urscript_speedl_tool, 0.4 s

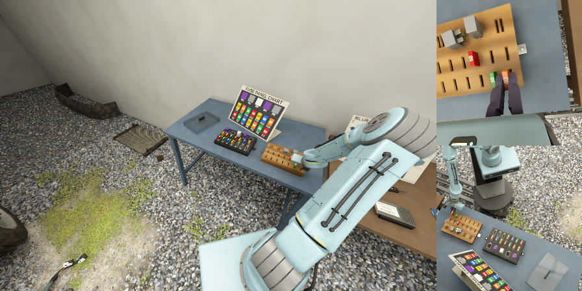R 479 632 524, 29 82 50, 86 0 -50, 7. Base. Head -12 43. Camera 714, 0 68 73, 100 0 0

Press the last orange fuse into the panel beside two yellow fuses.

speedl(in_tool([0.032, -0.152, -0.042, 0.00, 0.00, 0.00]), a=5)
rq_move(255)
set_base([0.000, 0.000, 0.000])
set_head([0.00, 0.00])
